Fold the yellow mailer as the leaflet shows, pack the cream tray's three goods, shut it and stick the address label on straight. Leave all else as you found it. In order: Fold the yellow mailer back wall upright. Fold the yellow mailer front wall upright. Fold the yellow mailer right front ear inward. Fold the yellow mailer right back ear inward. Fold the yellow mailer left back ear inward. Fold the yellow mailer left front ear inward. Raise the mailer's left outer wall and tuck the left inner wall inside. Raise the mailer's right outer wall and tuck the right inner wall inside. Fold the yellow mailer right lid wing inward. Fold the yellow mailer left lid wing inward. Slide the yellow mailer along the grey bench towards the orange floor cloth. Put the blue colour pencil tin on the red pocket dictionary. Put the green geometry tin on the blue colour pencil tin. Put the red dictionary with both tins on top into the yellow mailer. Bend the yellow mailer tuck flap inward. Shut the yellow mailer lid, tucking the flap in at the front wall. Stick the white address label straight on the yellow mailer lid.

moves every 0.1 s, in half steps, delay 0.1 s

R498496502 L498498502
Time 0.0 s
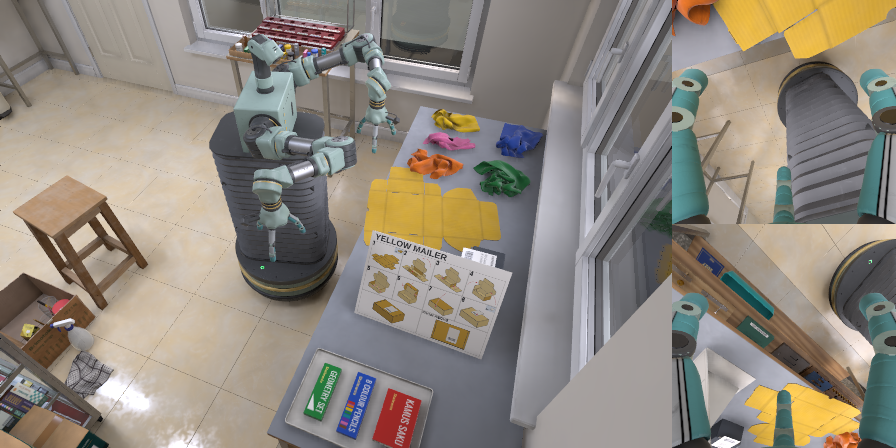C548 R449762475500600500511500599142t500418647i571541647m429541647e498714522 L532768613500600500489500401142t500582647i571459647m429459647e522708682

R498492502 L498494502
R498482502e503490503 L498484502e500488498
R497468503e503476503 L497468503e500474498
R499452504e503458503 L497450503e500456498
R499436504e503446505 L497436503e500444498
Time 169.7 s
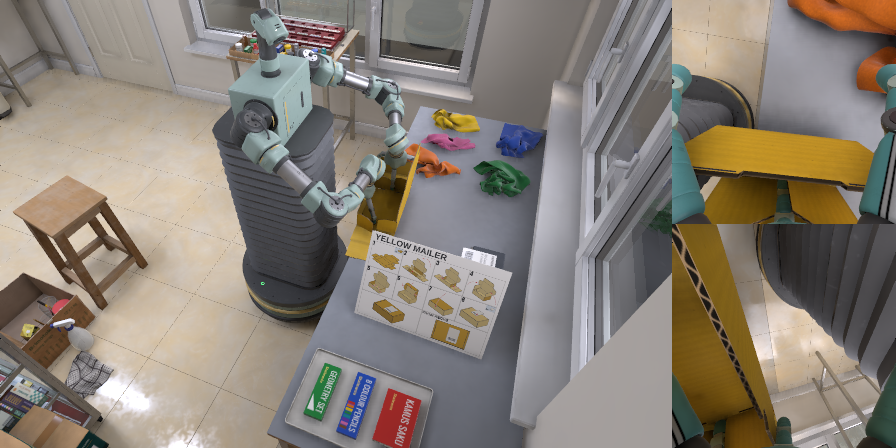C548 R513811563478596520446471579142t500391627i596555629m403555628e490747491 L555806608509592539594480527142t500591641i580454641m420455641e545743654

Rm500499500 L489442477t500490503i489506504m512506505
L491412484i492505502m511504503
L494382490504504499500t500497500i489507500m511503501
L497366497t500498500i490506500m512504500
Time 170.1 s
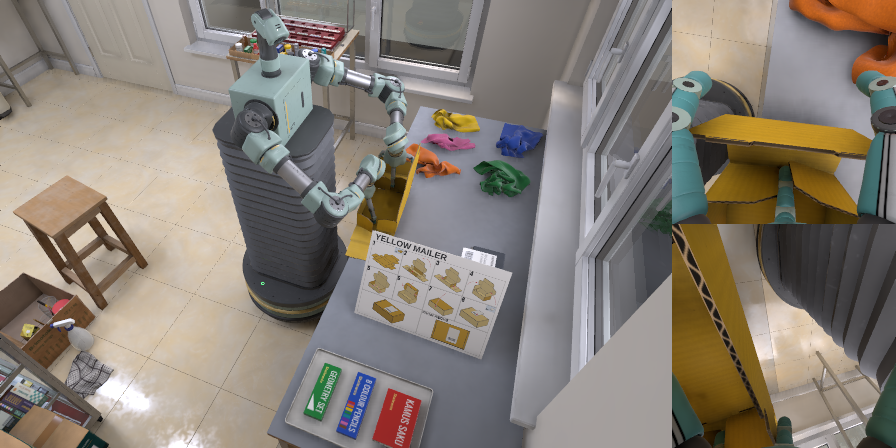C548 R513811563478596520446472579142t500391627i596555629m405556629e490747491 L554800606509591541594479526140t500578647i567461647m431463646e548736650

Rm498499499 L500378502495496505500t500496500i490505500m511505500
L503406505486486509500t500490500i490505500m510505500
L505442507479478514500t500490500i490506500m510506500
Rm498499499 L507468508476478515500t500490500i490506500m510506500
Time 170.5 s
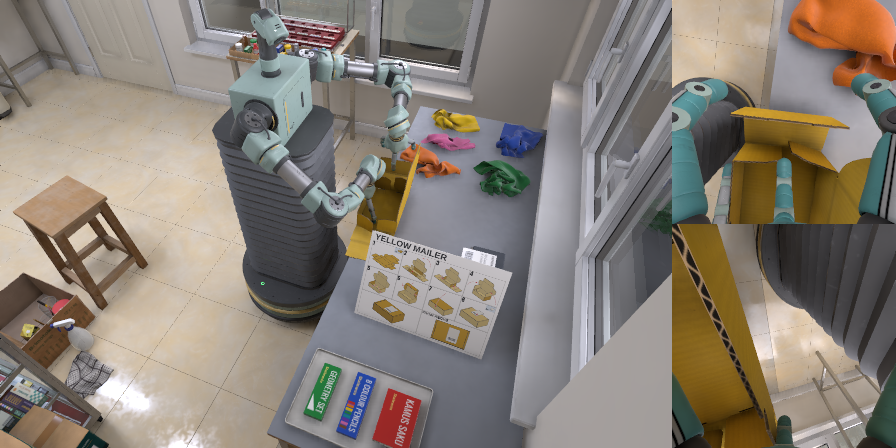C548 R513811563478596520446471579142t500391627i596555629m405555629e490747491 L554782606507592539594481528118t500573647i555468647m444468647e553719652

L505484507477478513500t500492500i490506500m510506500
L505492507479480512500t500492500i496502500m504502500
Rm498498499 L505494505479480512500t500491500i496502500m504502500
L505496505479480512500t500490500m504502500
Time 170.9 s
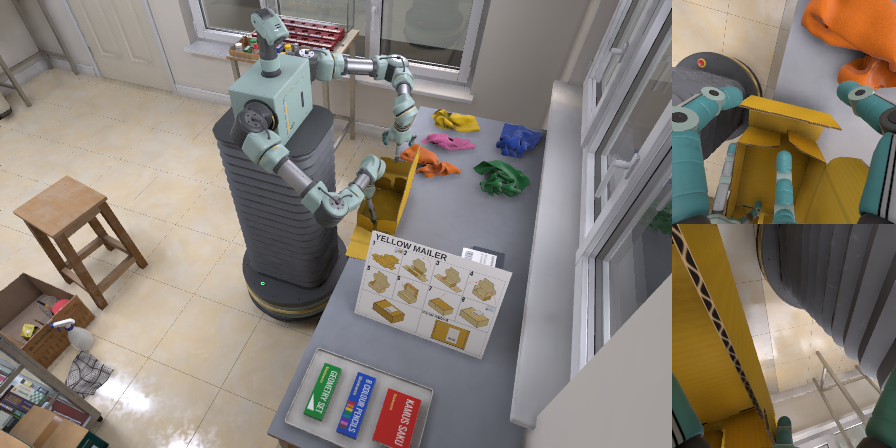C548 R513811563478596519446471579142t500391627i596555629m404556628e490747491 L554778607497596528591492540093t500561647i544475647m455474647e551719660

L505498505477480513500t500490500
L505498507475478513500t500499500i494504500m506503500
L504500509472474516500t500489498i481511496m519511496
L506500510469472518500t500497500i496502500m504502500
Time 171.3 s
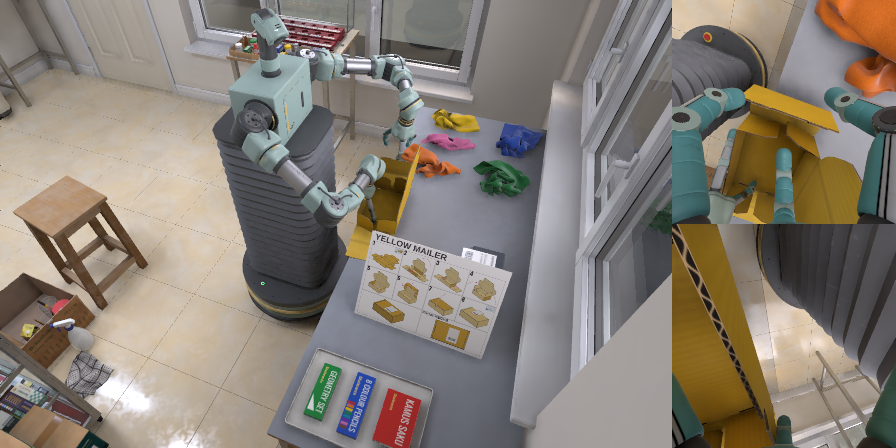C548 R513811563478596520446471579142t500391627i596555629m405555629e490747491 L555778607488598515586503550081t500550647i541476647m459476647e549722667

L506502510467470519500i505497500m496498500
L508504512467468519500
L506504511465468519500
Rm497500497 L506506511466468517500
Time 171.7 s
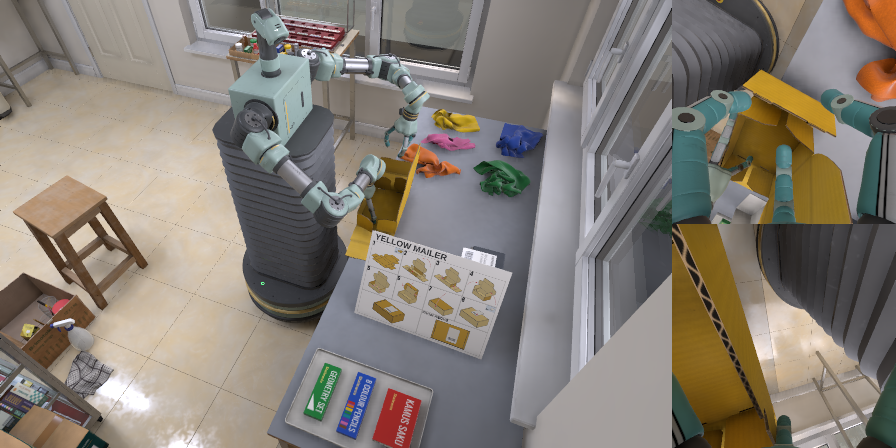C548 R513811563478596520446471579142t500391627i596555629m405555629e490747491 L556779609477597495576521561075t500547647i539478646m462478646e544726676

Rt500511508 L506506511466468517500e457538556
Rm496500497 L506508511465468519500
L506508511465468519500
Rm495501496 L506510511465468519500
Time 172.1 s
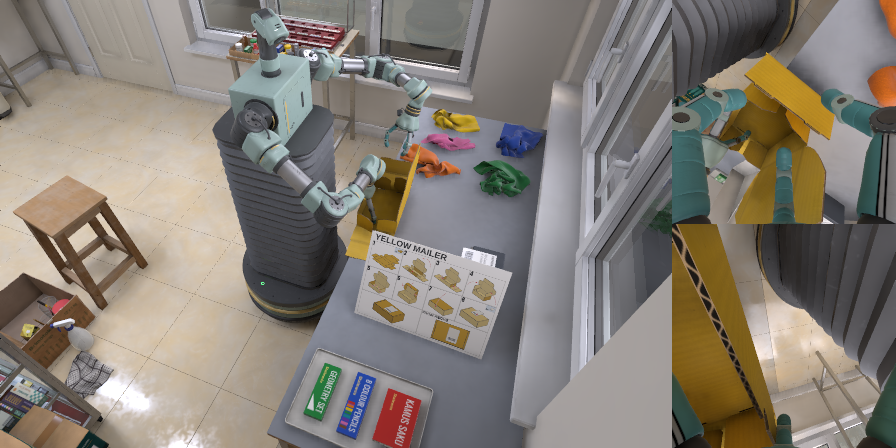C548 R513811563478596520446471579142t500391627i596555629m406554630e490747491 L557780610471592473562540567078t500547647i541476646m460477646e538731685

Rm496500497 L506510510467470519500
L506514510467470519500
L504514509465470519500
L504518509465468519500
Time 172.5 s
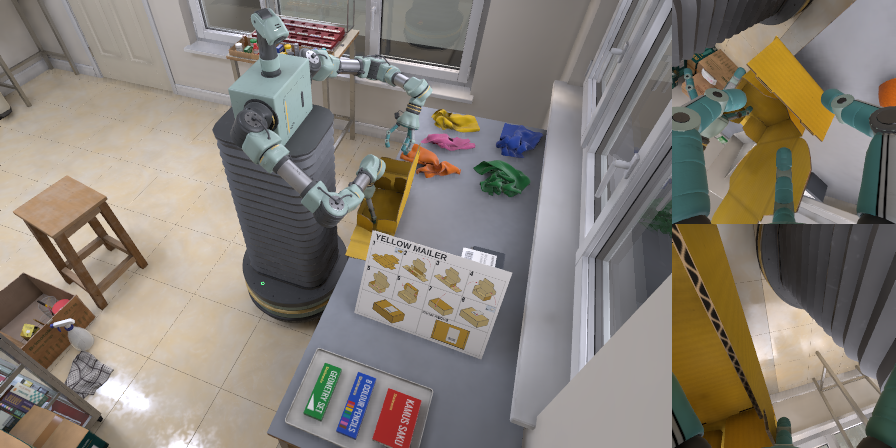C548 R513811563478596520446471579142t500391627i596555629m403556628e490747491 L557781611468582452546558567078t500547647i541476646m460477646e531736693

L504522509465466519500
Rm498499499 L504530509467466519500
Rt500512509m499499499 L501550504472472516500
L500570500479480512500
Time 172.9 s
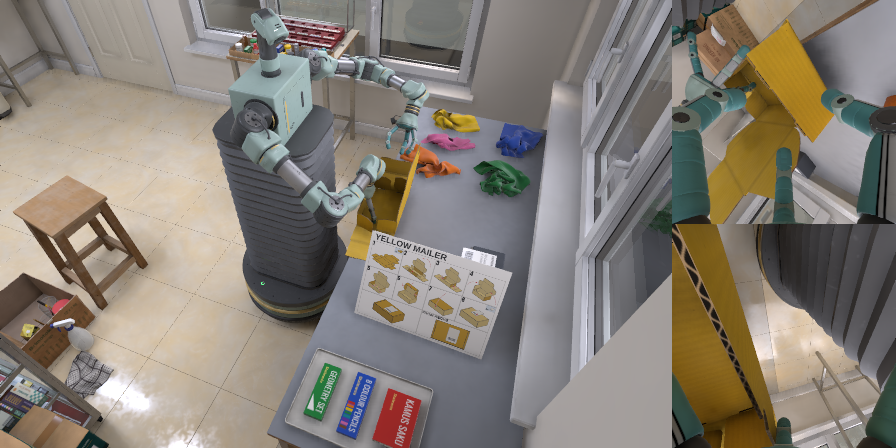C548 R513811563478596520446471579142t500391627i596555629m403556627e490747491 L558784612470567432528574561078t500547647i541476646m460477646e523740699

L497578493
Rm498500498 L496572491
L496550491
hold
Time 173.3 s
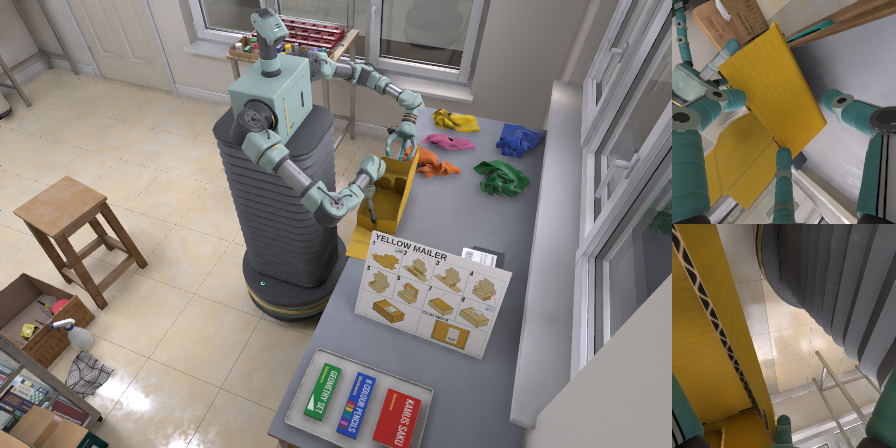C548 R513811563478596520446471579142t500390627i596555629m406554629e490747491 L558795612473559424519581556078t500547647i541476646m460477646e519747698

Rm496501497
Rt500513509
Rm496501497
hold
